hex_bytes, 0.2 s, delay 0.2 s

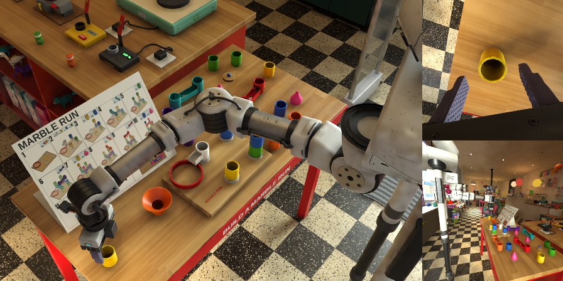R -280 1059 582, 0 100 0, 18 0 98, 68. Base. Camera 1145, 0 74 67, 100 0 0

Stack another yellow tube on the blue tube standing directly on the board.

7F57FB921800800800623800800800
